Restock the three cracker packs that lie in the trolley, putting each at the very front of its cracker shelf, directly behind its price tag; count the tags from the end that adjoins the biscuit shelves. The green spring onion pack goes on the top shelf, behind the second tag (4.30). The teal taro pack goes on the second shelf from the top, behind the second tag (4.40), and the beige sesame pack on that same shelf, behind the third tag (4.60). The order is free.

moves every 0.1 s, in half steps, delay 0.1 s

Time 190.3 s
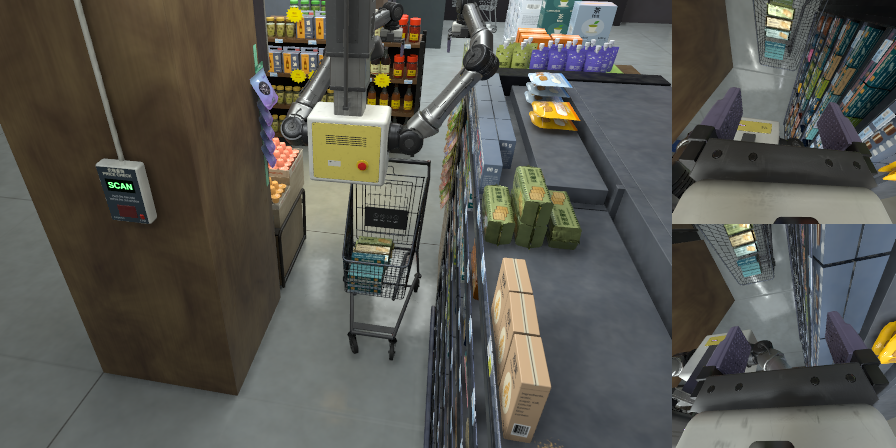C534 R631629769501600500598499480094e631620696 L562643814500600500598500480094e502629769

hold
B499500503
B498500510
B495500521
B492500533
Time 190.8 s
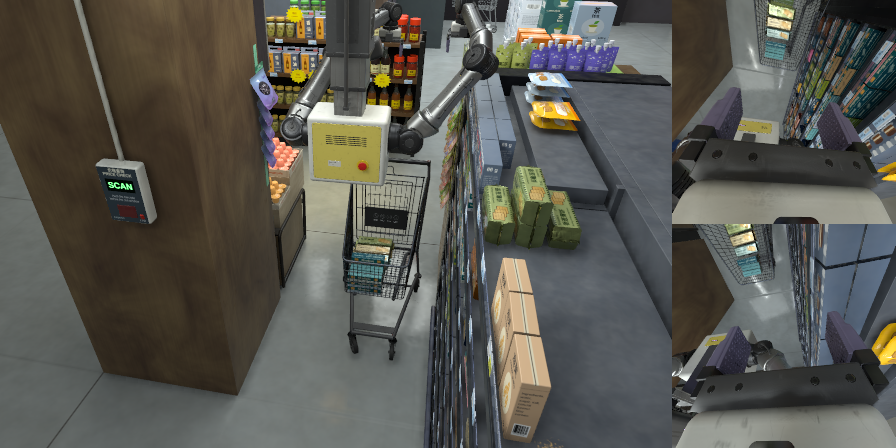C534 R629629770501600500598499482094e631620697 L559643814500600500598500482094e501629768

B489500543
B487501552
B485502561
B483502568
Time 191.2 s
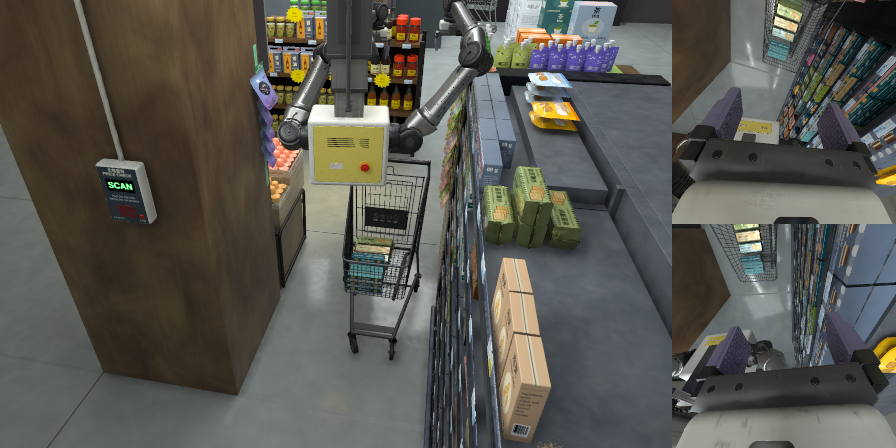C534 R617629780501600500600499494094e629619706 L542643815500600500600500495094e491629763

B481503574
B480505579
B479506583
B479507585
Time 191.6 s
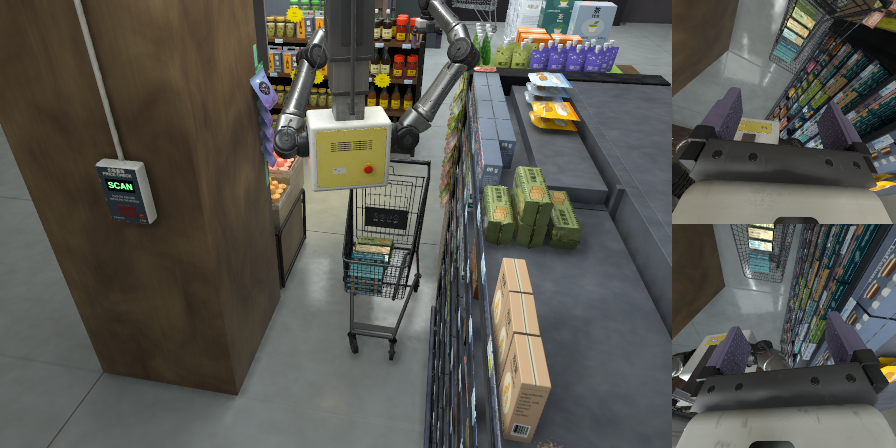C534 R594629793501600500599499516094e622619723 L513643811500600500599500516094e475629749

B479509584
B480510583
B482510580
B484511576
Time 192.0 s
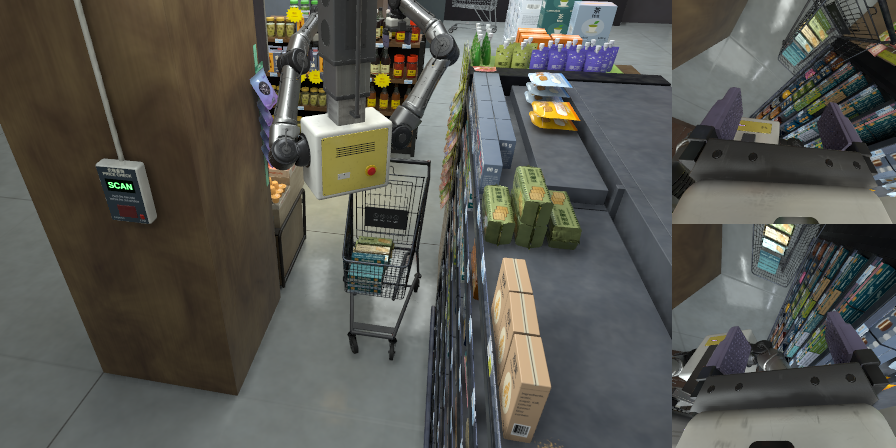C534 R563629801501600501592499539094e607619739 L480643798500600500592500539094e458629730

B486511570
B487510564
B490509556
B492508546
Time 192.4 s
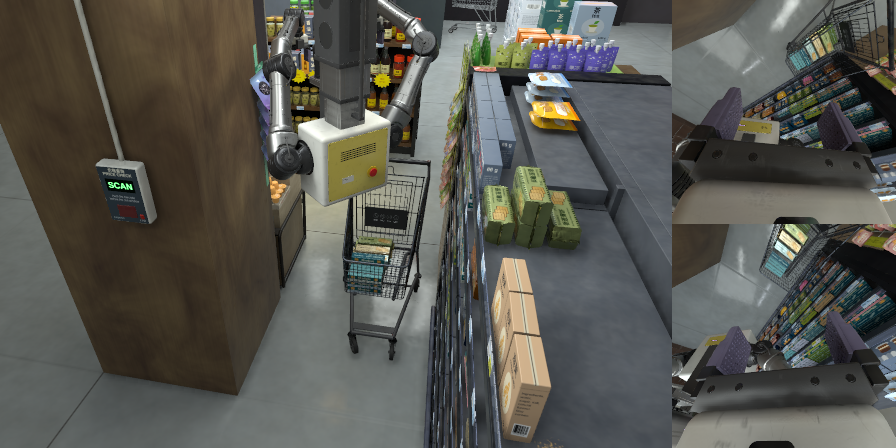C534 R535629802500600501583499556094e590619750 L455643784500600500582500557094e446629711

B494506536
B496505525
B498503515
hold
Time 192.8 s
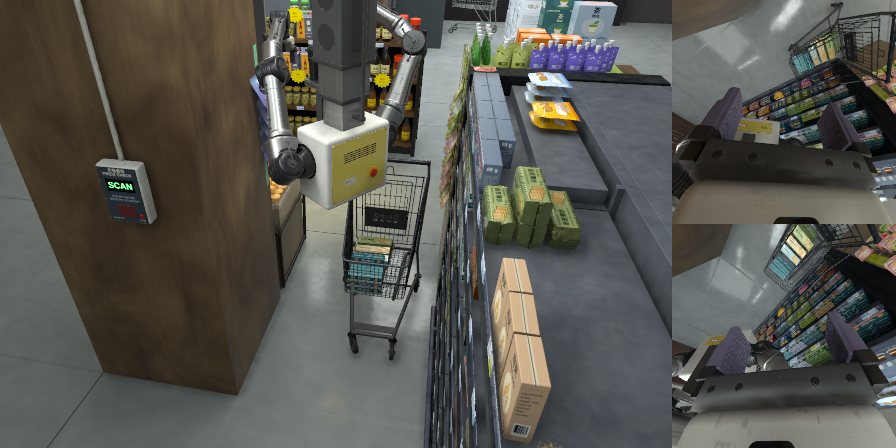C534 R521629801500600501577499564094e579619755 L443643775500600500577500564094e441629700

hold
hold
hold
hold
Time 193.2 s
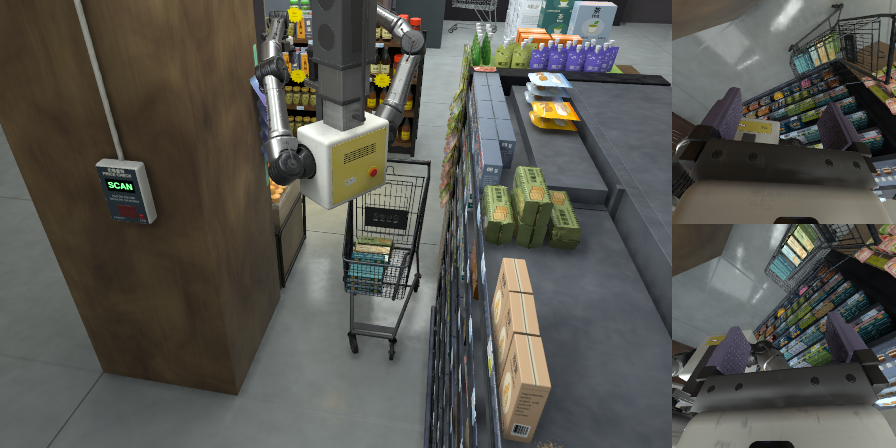C534 R521629801500600501577499564094e578619756 L442643774500600500576500565094e441629699

E506493
E524471
E552438
E577407
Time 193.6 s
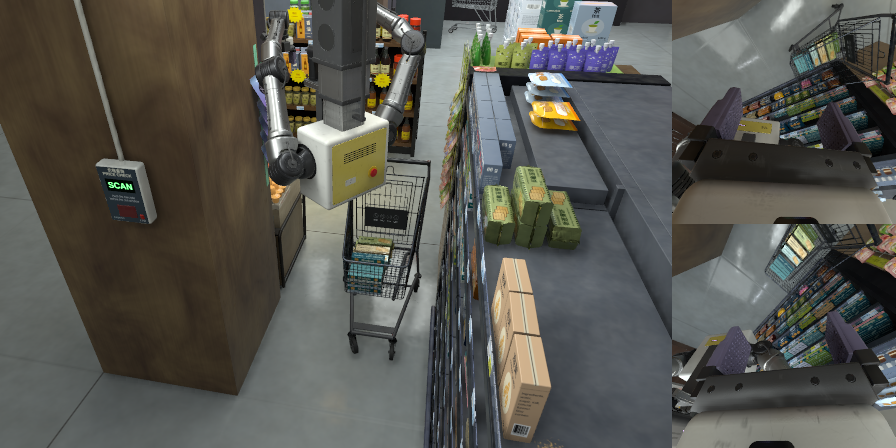C534 R521629801500600501577499564094e578620756 L442643774500600500576500565094e441629699

E592390
E589393
E569418
hold
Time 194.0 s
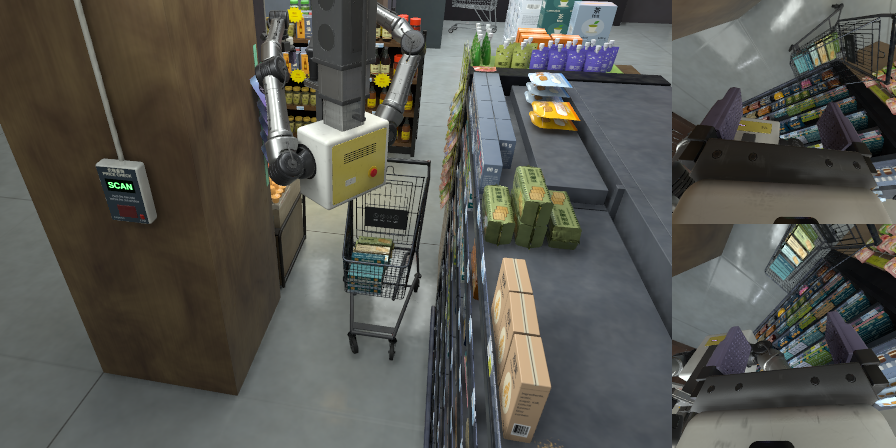C534 R521629801500600501577499564094e578620756 L442643774500600500576500565094e441629699

hold
hold
hold
hold
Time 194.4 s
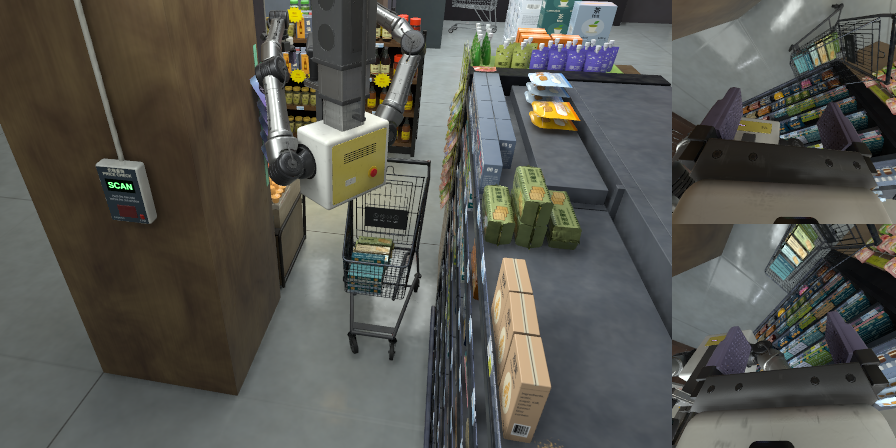C534 R521629801500600501577499564094e578620756 L442643774500600500576500565094e441629699

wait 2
R509518514502494501500 L482506495
R520536531505486503500 L462514491e457492482
R532558549509478503500 L447520485e437496478
R537572560512474505500 L443522486e431504479
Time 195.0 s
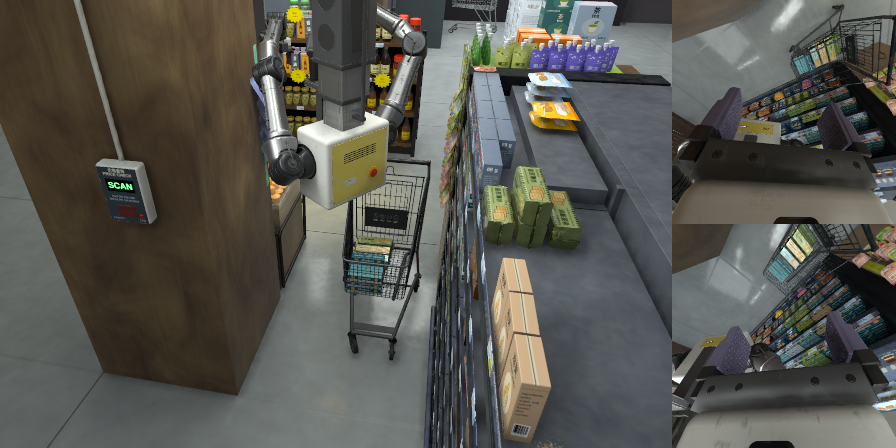C534 R523632804499600502574499568094e581622757 L439644773500600500576500565094e437628697

R541582567514472506500 L441522485e435506478
R543584566514472506500 L441520485
R545584564516472505500 L441520485
R545586564516472505500 L443522484
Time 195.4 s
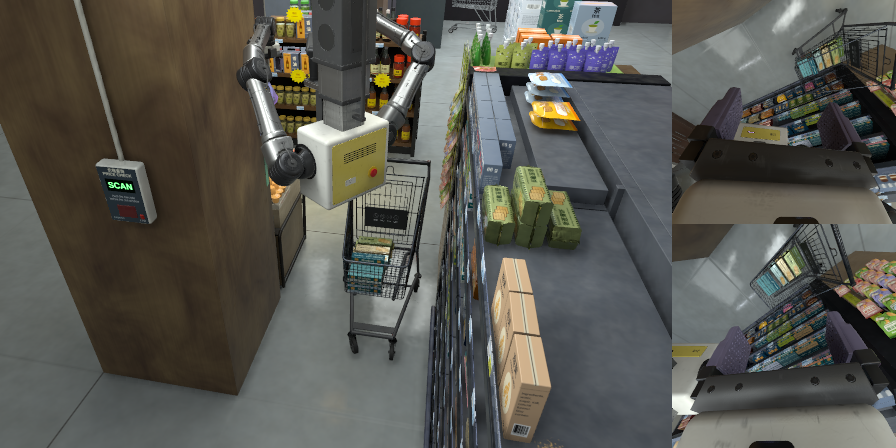C534 R531648817494599511559494581094e592634764 L427649770500600500576500565094e424629693

R544588562516472505500 L450520486
R545590559516474505500 L461514489
R546588555518474505500 L477508494
R547588552518476505500
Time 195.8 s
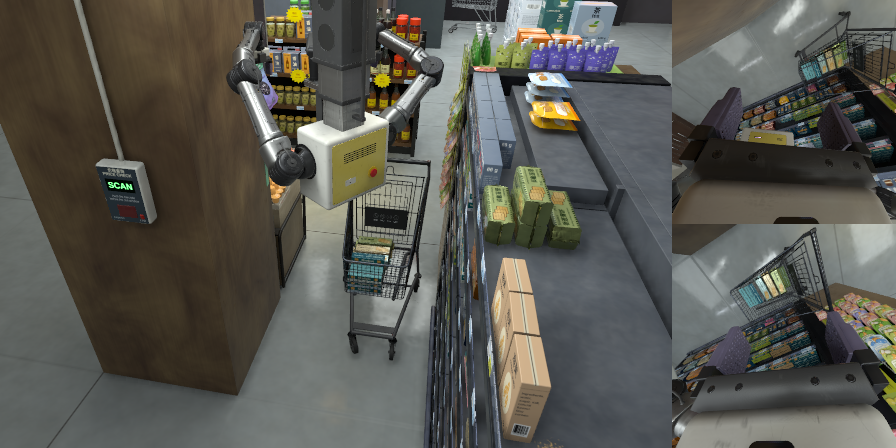C534 R540666829487597521542486590094e602651769 L417653768500600500576500565094e416630689

R547592550519476507500
R548592546519476509500
R548596540519478509500
R547596531521478508500e495708516
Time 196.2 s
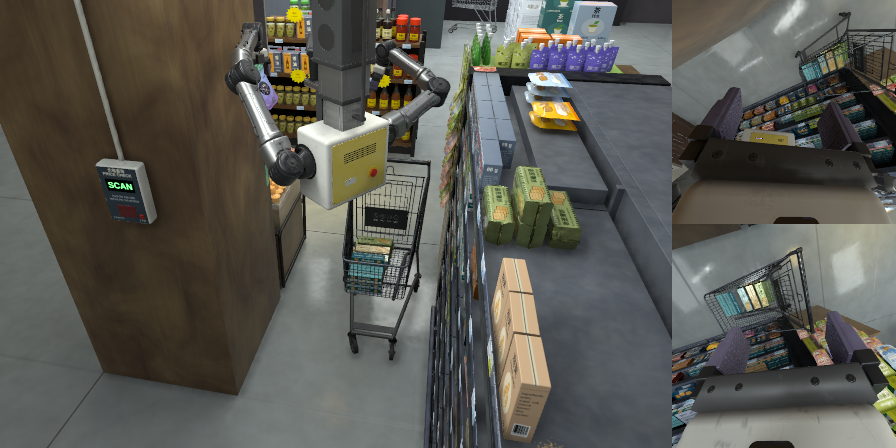C534 R550685840478593530527476593094e611676772 L416653767500600500576500565094e415630689

R544600522519480509500e478708503
R548602513517484509500e476676482
R551604501517488507500
R552602492514490506500
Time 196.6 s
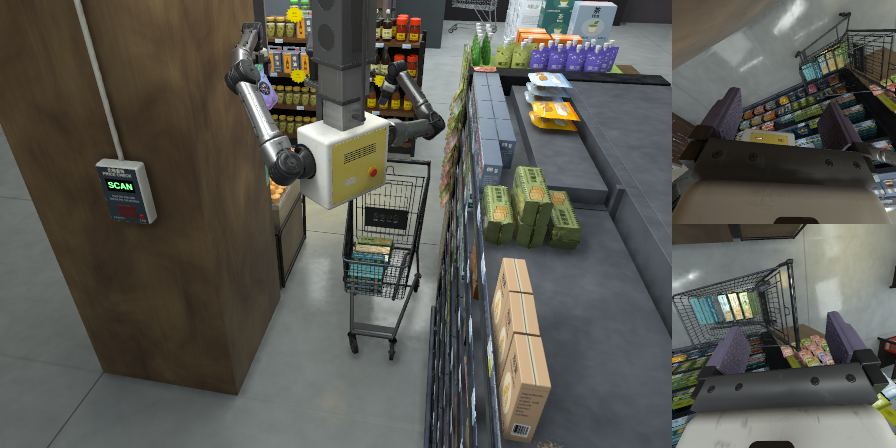C534 R559705845467586539515464592094e608716772 L415653767500600500576500565094e415630689

R547602483512492505500
R542602479509494503500
R536604474509496503500
R532608475509498501500
